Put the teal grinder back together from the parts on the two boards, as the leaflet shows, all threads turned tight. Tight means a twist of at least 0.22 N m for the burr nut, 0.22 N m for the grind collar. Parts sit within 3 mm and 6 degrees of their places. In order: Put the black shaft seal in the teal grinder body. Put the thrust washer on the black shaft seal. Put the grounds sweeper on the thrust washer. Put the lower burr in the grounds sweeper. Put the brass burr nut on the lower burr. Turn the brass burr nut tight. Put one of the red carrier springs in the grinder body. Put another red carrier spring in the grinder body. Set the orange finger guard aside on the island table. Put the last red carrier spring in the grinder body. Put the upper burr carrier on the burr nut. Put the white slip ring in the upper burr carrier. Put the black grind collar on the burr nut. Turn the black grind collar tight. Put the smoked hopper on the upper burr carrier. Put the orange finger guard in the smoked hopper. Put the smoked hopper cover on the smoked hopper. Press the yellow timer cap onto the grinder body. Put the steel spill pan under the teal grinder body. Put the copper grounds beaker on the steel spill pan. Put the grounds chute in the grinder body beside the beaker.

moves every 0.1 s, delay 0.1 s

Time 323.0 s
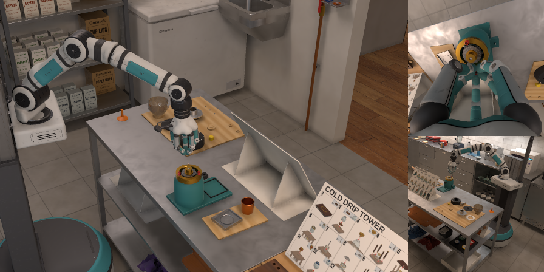C533 R487785661507599491556504583006t500489644i511497644m506509645r493509645l490497644e390694698

hold
R500502503
R501506506502500501500
R502513510504500503500
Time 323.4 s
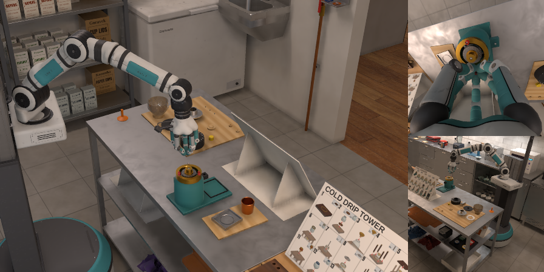C533 R487785661507599491556504583006t500489644i511497644m506509645r493509645l490497644e390694698

R504518512506500504500
R504519511506500504500
R502517508504500503500
R500512504
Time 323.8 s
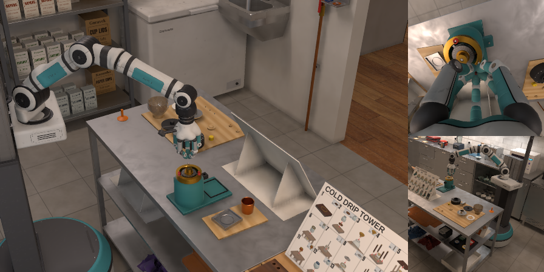C533 R489793665501600498556501583006t500489644i511497644m506509645r493509645l490497644e395701697

R499508502501500500500
hold
hold
hold
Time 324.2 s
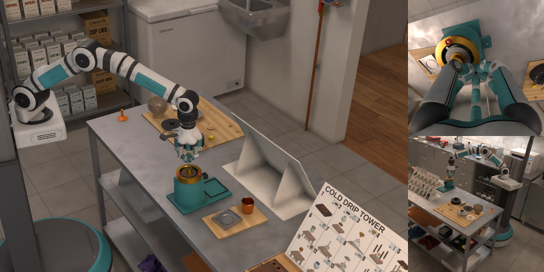C533 R489797666500600500556500583006t500489644i511497644m506509645r493509645l490497644e397703696

R499501500
R500503500
R500506500t499505497m495492494
R499508501
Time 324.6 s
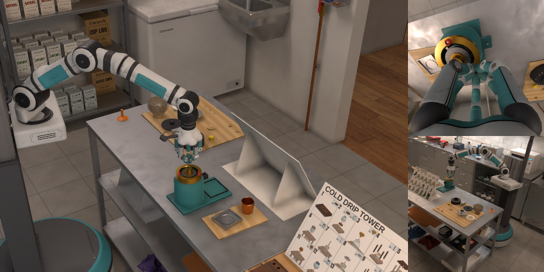C533 R489798666500600500556500583006t500489644i511497644m506509645r493509645l490497644e397703696

R499507501
R499504500
R499501500
hold
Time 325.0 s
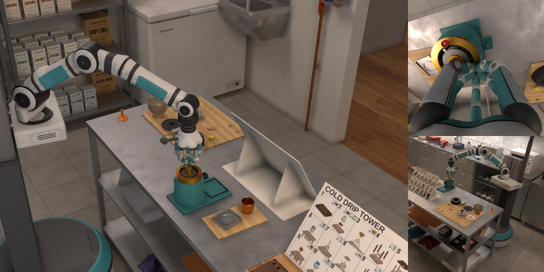C533 R489801667500600500556500583006t500489644i511497644m506509644r493509645l490497644e398704696

hold
Rt499503499i497501498m497496498r501498499l505501498
Rt500499500i499500500m500499500r500499500l501500500
Ri501500500m500501500r500501500l499500500
Rr500501500
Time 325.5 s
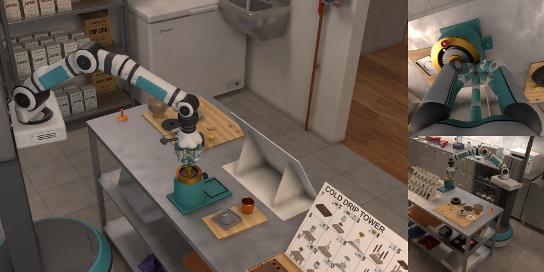C533 R489801667500600500556500583008t500487645i512497644m506509645r493509645l489497645e398705696

Rt500499499i501500499m500501499r499501499l499500499
Rt500499500i501499500m501501500r499501500
Rt500499500m501500500
Rm502501500r499502500l499499500
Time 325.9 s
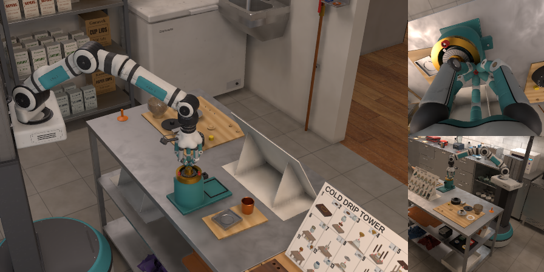C533 R489801666500600500556500583011t500486644i513496644m507511645r492511645l487497644e398705696

R499496500t500497501i502499501m502503501r498502501l497499501
R499490501t500497502i503499502m502503501r498503501l496498502
R498485503t500494502i506498502m504505502r496505502l494497502
R498482506t500491501i509497501m505507501r495507501l491497501
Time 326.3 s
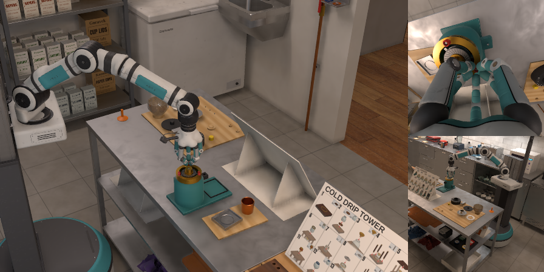C533 R489799667500600500556500583016t500484646i515495645m509513645r490513646l485495645e397704696

R499484516t500489501i511496501m507509501r493509501l489496501
R499489531t500488500i512496500m507510500r493510500l488496500
R499493546t500489500i512496500m508511500r493510500l488496500
R498496558t500489500i512496500m507510500r493510500l488496500
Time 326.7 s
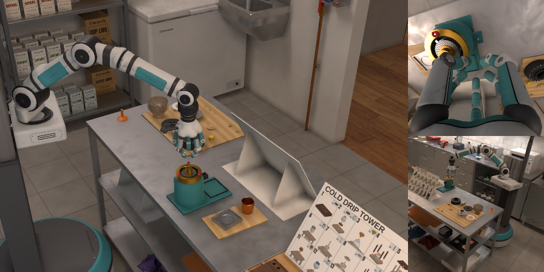C533 R489794676500600500556500583041t500471647i527491646m516523646r483523646l473491646e395700700

R498499565t500490500i510497500m506509500r494509500l490497500
R498502567500500500500
R498504567
R499504566r499501500
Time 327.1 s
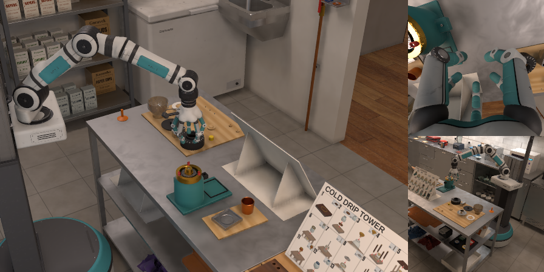C533 R489794705500600499556500583064t500459646i538488646m523532646r477533646l462488646e394695711

R499505566
R498506566
R498507566
R499507566
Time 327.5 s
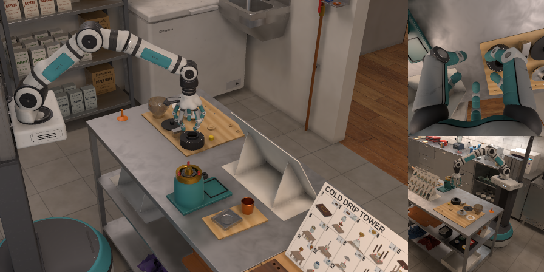C533 R489797734500600499556501583066t500459646i538487646m524533646r476533646l461487646e394696723

R499508566
R499509565
R498510565
R499510565
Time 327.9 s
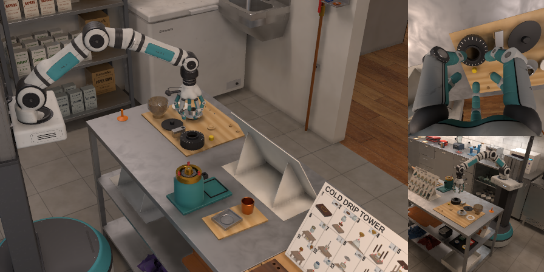C533 R488801763500600499556501583066t500459646i538487646m524533646r476533646l461487646e396701736

R499511565
R499513565
R499513561
R499514556
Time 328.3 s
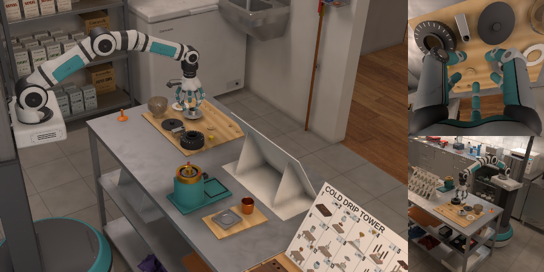C533 R488807792500600499556501583066t500459646i538487646m524533646r476533646l461487646e399711750

R499514547
R499514536
R499512524
R499510512
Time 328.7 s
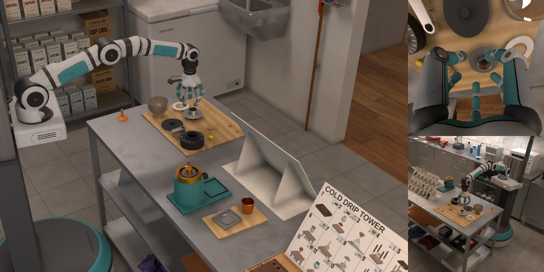C533 R488813812500600499556501583066t500459646i538487646m524533646r476533646l461487646e401727761

R499506505
hold
hold
hold
hold
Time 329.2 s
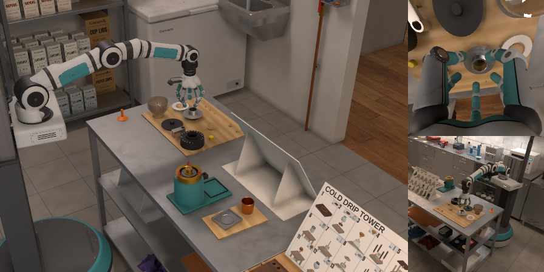C533 R488816814500600500556500583066t500459646i538487646m524533646r476533646l461487646e402731763

R500499498
R500499497
R500499497
hold
hold
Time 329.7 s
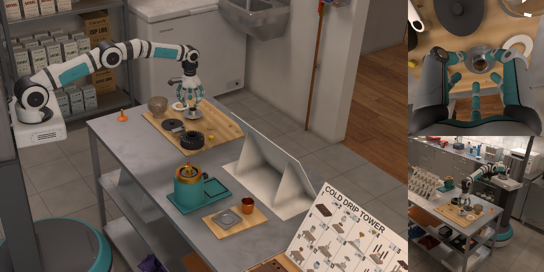C533 R488816814500600500556500583066t500459646i538487646m524533646r476533646l461487646e402731762

hold
B505503500
B511507500
B512508500
B507504500
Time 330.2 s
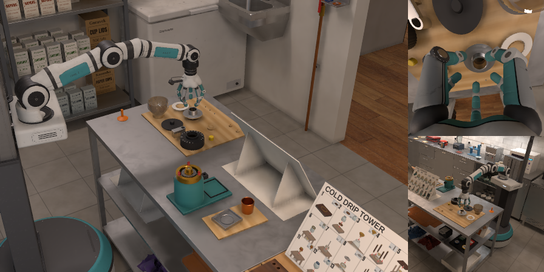C533 R489815815500600500556500583066t500459646i538487646m524533646r476533646l461487646e404732764

hold
hold
hold
hold
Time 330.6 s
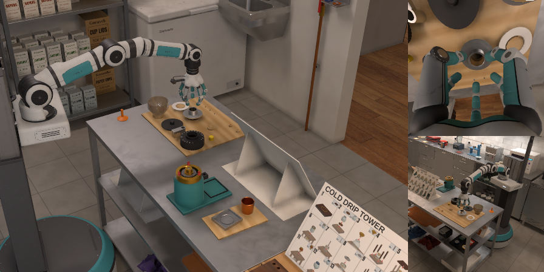C533 R491815817500600500556500583066t500459646i538487646m524533646r476533646l461487646e405731766

hold
hold
hold
R499506500t500501500m500499500r501499500
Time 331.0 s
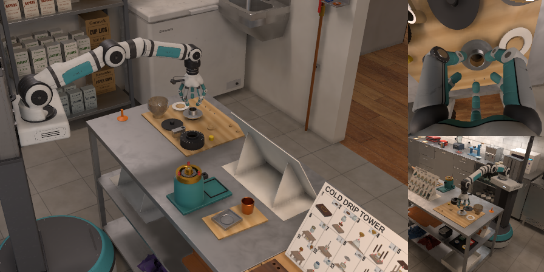C533 R491816817500600500556500583066t500459646i538487646m524533646r476533646l461487646e405732766

R500514501
R500520501t500505499i494502499m496494499r504494499l506502499
R499522499t500501500i500500501m500500501r500499500l500500501
R499520498i500500501m499500500r500499500l500500501
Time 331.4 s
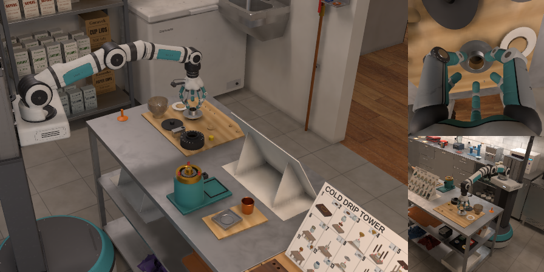C533 R491821818500600500556500583062t500461646i538488646m523532646r478531646l462488646e406736767

R499516498t500506499i492503498m495493498r505493498l508503498
R500511499t500501500i499500500m500499500r500501500l501500500
R499507499t500503500i495502499m497496499r503496499l506502499
R499503499t500497501i504499501m503504501r497504501l497499501
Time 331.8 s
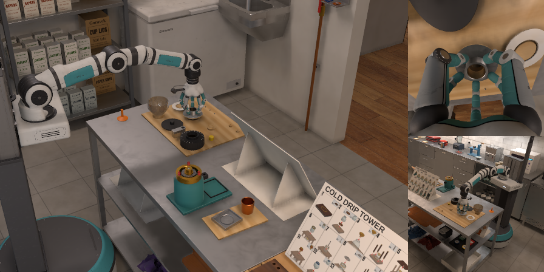C533 R491829818500600500556500583052t500465646i533489645m520527645r480527645l467489645e406740767

Ri503499501m502503501
Rt500501500i500500501m500500501r499501501l500500501
Rt500505500i495501500m497496500r503496500l505501500
Rt500509500i491503500m494492500r505492500l509503500
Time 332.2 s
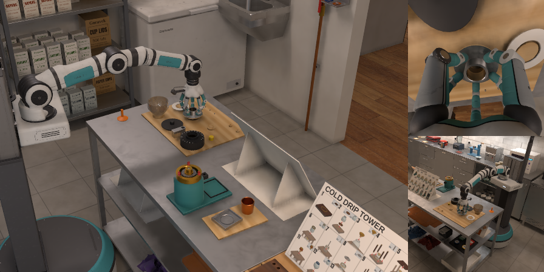C533 R491830818500600500556500583058t500463647i535489647m522530646r478530646l465489646e406740767

Rt500510500i489503500m493491500r507491500l510503500
Rt500502499i496501499m498497499r502498499l503501499
Rt500507497i489504495m494491495r506492496l511504495
Rt500513493i482506489m489484489r511485490l519506489
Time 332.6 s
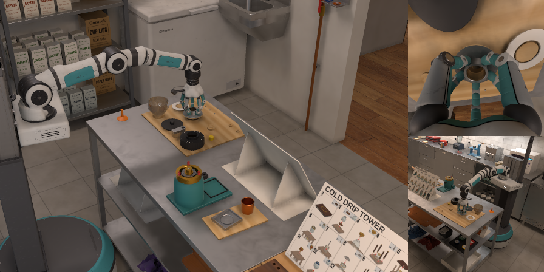C533 R491830818500600500556500583044t500470647i529491648m518524647r482524647l471491647e406740767

Rt500515493i479507489m487482489r512483490l522507489
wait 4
R499497499
hold
hold
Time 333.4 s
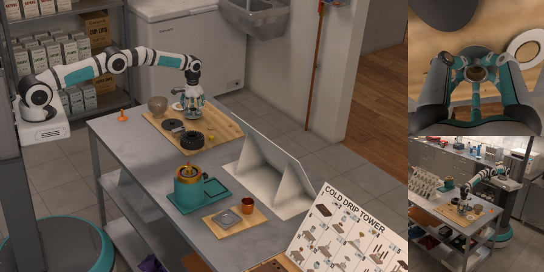C533 R491830818500600500556500583042t500471646i527491646m517523646r483523645l472491646e406740767

hold
R499492498
R499485497
R499477491
R498473481
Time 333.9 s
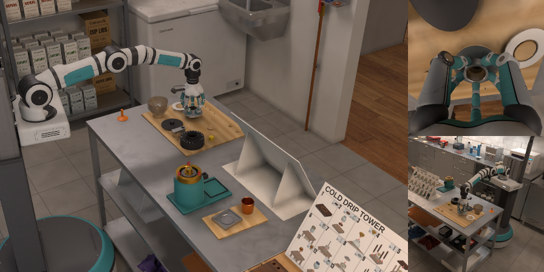C533 R491827818500600500556500583042t500471646i527491646m517523646r483523645l472491646e406738767

R499470465
R499470451
R499471441
R498474436
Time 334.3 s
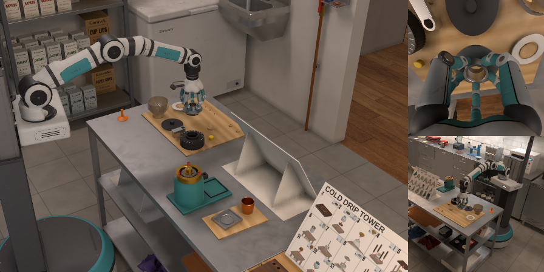C533 R491816804501600500556500583042t500471646i527491646m517523646r483523645l472491646e404721760

R498476434
R499478434
R499479434
R499480434
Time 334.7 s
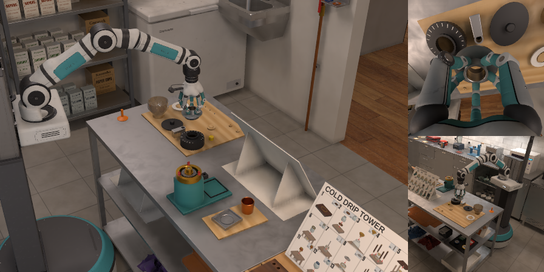C533 R491806776501600500556499583042t500471646i527491646m517523646r483523645l472491646e400705745

R499481433
R498482433
R498483433
R499484433
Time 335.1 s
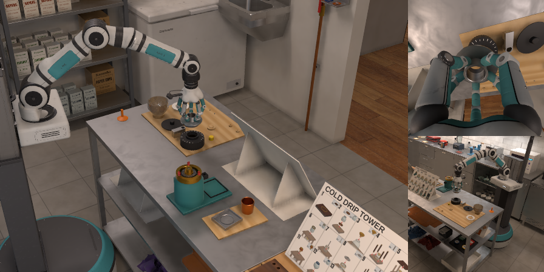C533 R490798747500600500556499583042t500471646i527491646m517523646r483523645l472491646e397696732

R499485433
R498485433
R498485433i480505490m488484490r510483490l521506489
R499486433
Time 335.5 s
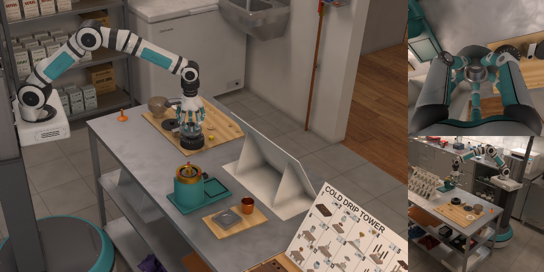C533 R490792718500600500556500583042t500471646i527491646m517523646r483523645l472491646e395693720

R499488433
R498489433
R498490434
R498491436
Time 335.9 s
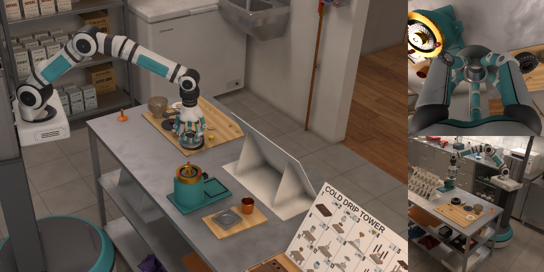C533 R490787688500600500556500583041t500471646i527491646m516523645r483523645l472491646e395695708

R498494442
R498497451
R499502463
R499505475
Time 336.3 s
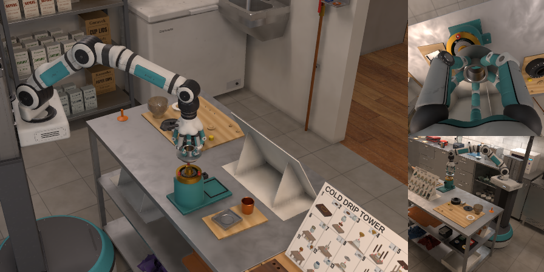C533 R490785662500600501556500583041t500471646i527491646m516523645r483523645l472491646e397701697

R499507488
R498507497
R499504501
R499500501
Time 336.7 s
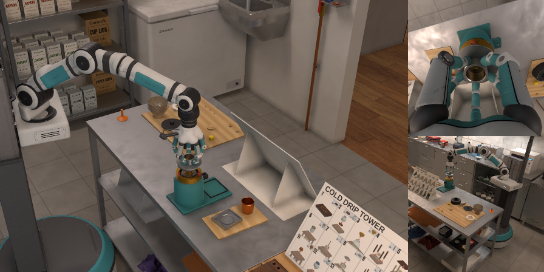C533 R490789655500600500556500583041t500471646i527491646m516523645r483523645l472491646e398704694

hold
hold
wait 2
R498498502
hold
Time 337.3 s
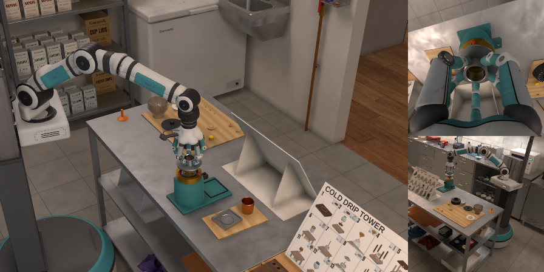C533 R490790655500600500556500583041t500471646i527491646m516523645r483523645l472491646e398704694

R498498502
Rm489484491r511484491
hold
hold
R499502500
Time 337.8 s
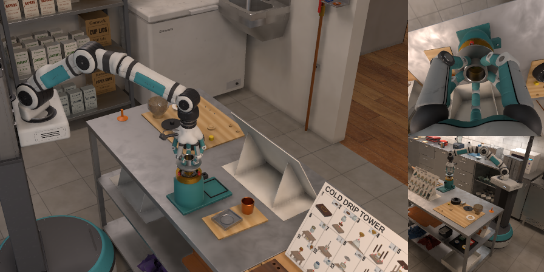C533 R490790656500600500556500583041t500471646i527491646m517523645r483523645l472491646e398704694

R499507500
R499510501
R499509501
R498507501
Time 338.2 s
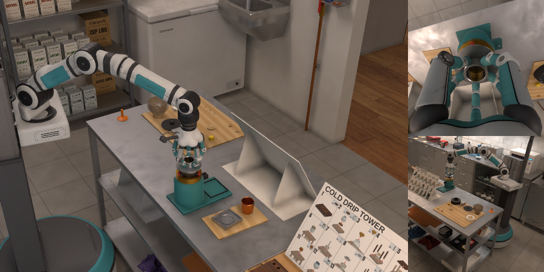C533 R490793656500600500556500583041t500471646i527491646m517523645r483523645l472491646e399705694

R498504500
R499501500
hold
hold
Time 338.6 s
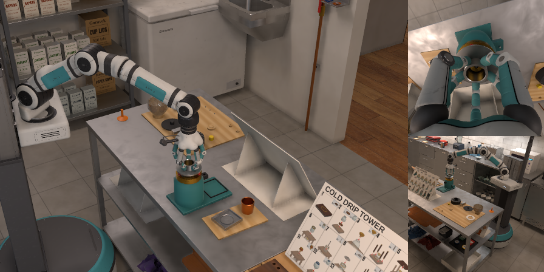C533 R490796656500600500556500583041t500471646i527491646m517523645r483523645l472491646e399706694

R498499501t500512495i483504492m491486493r509486493l519506491
Rt500505498i493502497m496494498r504494498l508502497
Rt500499500i500500501m499500500r500499500l500500501
Ri501500500m500500499r499500500l499500500
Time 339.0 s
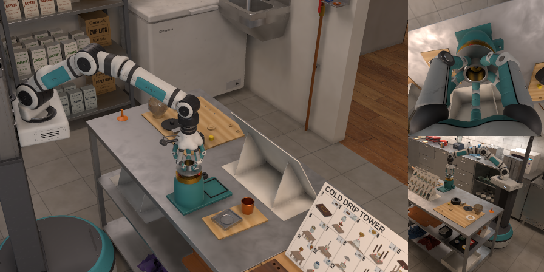C533 R490796656500600500556500583043t500470646i528490646m517524646r483524646l471490646e399706694

Rt500499500m500500499
Ri500500499m500500499r500500499l500500499
Rt500498500i502499500m501502500r499502500l498499500
Ri502499500r499502500l498499500
Rr499502500
Ri502500500m501501500l499500500
R499498501t500499500m501502500r499501500l499500500
R499493501l499500500
R499487501t500499500i501500500m501501501r499501501l499500500
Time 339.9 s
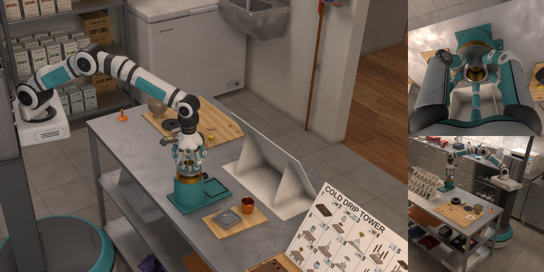C533 R490796656500600500556500583050t500467646i532490646m519527646r480527646l468489646e399706694

R499482502m501501501r499501501
R500478505t500498500i502499500m501501500r499502500l498499500
R503479518t500495500i505498500m503504500r497504500l495498500
R505485534t500492500i508497500m505507500r495507500l492497500
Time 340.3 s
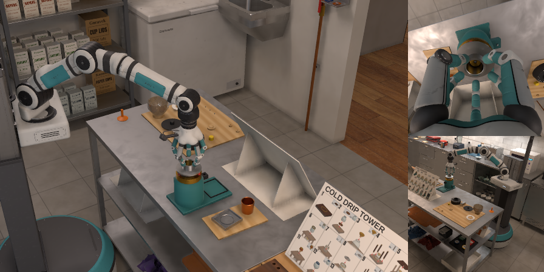C533 R490789657500600500556500583053t500465646i533489646m520528647r479528647l467489646e398704695

R507491550t500490500i510497500m507509500r494509500l490497500
R508495560500499500500t500489500i511497500m507509500r493510500l489497500
R507499565t500489500i511497500m507509500r493510500l489497500
R506501566t500489500i511496500m507509500r493510500l489496500
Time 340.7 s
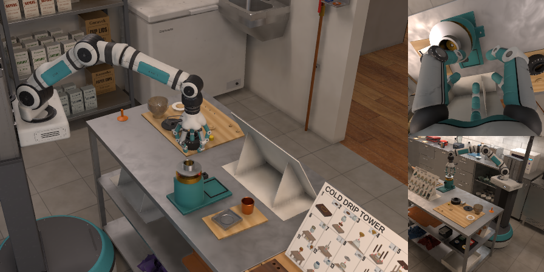C533 R494785677500600500555500583075t500454646i543486646m527537646r473537647l457486647e398699704

R504503567501499500500t500489500i512496500m507510500r493509500l489496500
R502505567t500490500i510497500m506508500r494508500l490497500
R501506567500499500500t500494500
R500507566500498500500i503499500m502503500
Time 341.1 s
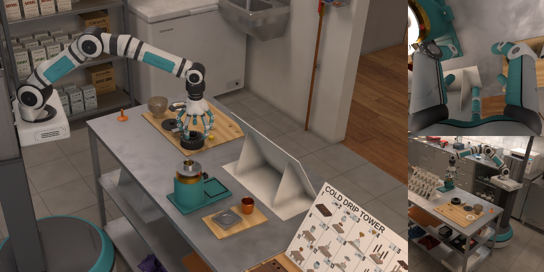C533 R496787706500600500555500584102t500441646i556482646m535547647r465547647l444482647e398697716

R498508566
R497509566501499500500
R496509566501498499500
R496510565
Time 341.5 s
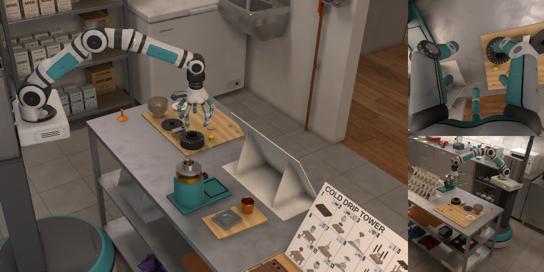C533 R495791735500600500553501585108t500438646i559481646m536550647r463550647l441481647e399698728

R494511565500499500500
R492512565500499500500
R491512564501498500500
R490512563
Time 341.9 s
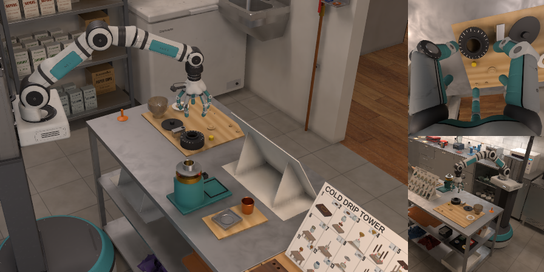C533 R493796764500600499551501586108t500438646i559481646m536550647r463550647l441481647e399701740

R489513564501499500500
R488514564501499500500
R487515563501499500500
R485516562501499500500
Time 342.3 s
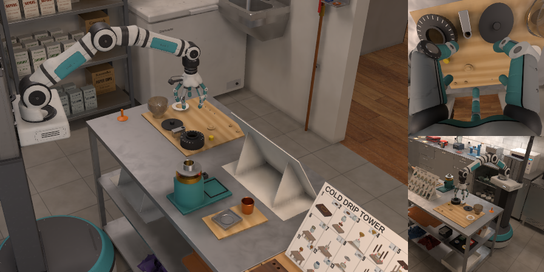C533 R489802793500600500549501587108t500438646i559481646m536550647r463550647l441481647e400708753

R484518561
R483519560500499499500
R483520555500498499500
R483520549
